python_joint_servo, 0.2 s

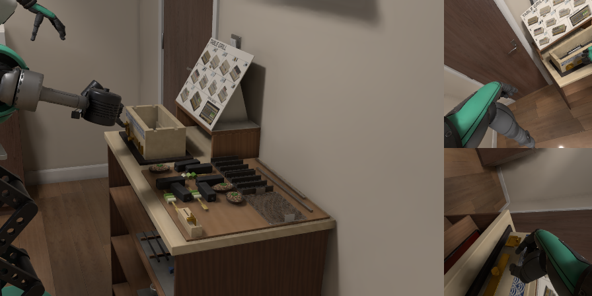R joints 78 14 -92 95 28 -50 5, 524 138 915, 65 -10 -75, 16 99 1, 12, tips 15 28 124, 15 66 125, 6 43 74, -10 40 66, -22 39 59. L joints 78 110 -45 108 104 -78 3, 364 498 1189, 0 0 -100, -100 0 0, 96, tips 15 12 123, 21 -106 124, 4 -106 125, -13 -107 122, -28 -104 102. Torso joints 274. Base. Camera -166 -1660 1525, 51 79 -34, 85 -52 5
right.servo_j([1.363, 0.251, -1.606, 1.652, 0.489, -0.866, 0.094])
right.gripper.move(0.012)
right.move_thumb(0.015, 0.028, 0.124)
right.move_index(0.015, 0.066, 0.125)
right.move_middle(0.006, 0.043, 0.074)
right.move_ring(-0.010, 0.040, 0.066)
right.move_little(-0.022, 0.039, 0.059)
left.servo_j([1.367, 1.925, -0.788, 1.883, 1.811, -1.368, 0.056])
left.gripper.move(0.096)
left.move_thumb(0.015, 0.012, 0.123)
left.move_index(0.021, -0.106, 0.124)
left.move_middle(0.004, -0.106, 0.125)
left.move_ring(-0.013, -0.107, 0.122)
left.move_little(-0.028, -0.104, 0.102)
torso.move(0.274)
base.move(0.000, 0.000, 0.000)

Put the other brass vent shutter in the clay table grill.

right.servo_j([1.369, 0.472, -1.615, 1.842, 0.511, -0.845, 0.069])
right.move_thumb(0.015, 0.027, 0.124)
right.move_ring(-0.010, 0.041, 0.065)
right.move_little(-0.021, 0.039, 0.059)
